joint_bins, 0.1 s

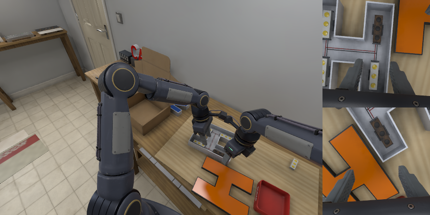R joints -14 37 17 95 -31 63 -15, 451 -44 101, 0 0 -100, 88 -47 0, 72. L joints 9 38 27 95 -19 52 -65, 491 76 89, 0 -37 -93, -100 0 0, 44. Torso joints 507. Base. Camera 43 44 665, 61 39 -69, 53 -85 0

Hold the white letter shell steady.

130 131 131 123 126 131 112 167 128 128 128 128 128 128 128 102 128 128 128 128
